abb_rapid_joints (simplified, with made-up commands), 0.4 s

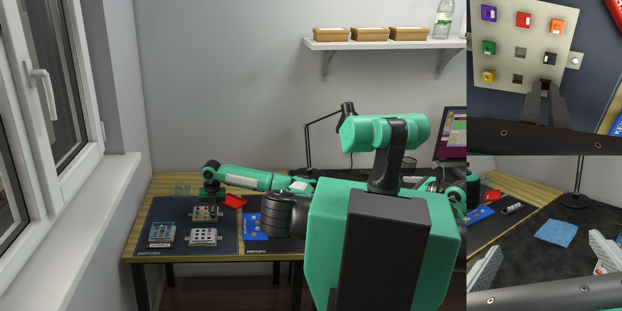R joints 29 34 -19 134 -117 64 -11, 516 -90 245, 51 80 -31, 86 -48 17, 110. L joints 71 -3 86 100 108 96 -75, 440 614 30, -1 0 -100, 34 -94 0, 9. Torso joints 516. Base. Camera -805 72 924, 86 31 -42, 33 -94 -1
T_ROB_R: MoveAbsJ [28.8,34.2,-19.2,134.4,-116.7,63.8,-10.6], v10, fine, tool0;
T_ROB_R: g_MoveTo 110.0;
T_ROB_L: MoveAbsJ [71.3,-3.5,86.1,99.8,107.9,95.8,-74.7], v10, fine, tool0;
T_ROB_L: g_MoveTo 9.2;
Set_torso [516.4];
Set_base [0.0,0.0,0.0];

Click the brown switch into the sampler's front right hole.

T_ROB_R: MoveAbsJ [28.9,34.2,-19.2,134.4,-116.7,63.9,-10.5], v10, fine, tool0;
T_ROB_L: MoveAbsJ [71.4,-3.3,86.0,99.3,107.7,95.9,-74.4], v10, fine, tool0;
T_ROB_L: g_MoveTo 6.2;
Set_base [0.1,0.1,0.0];
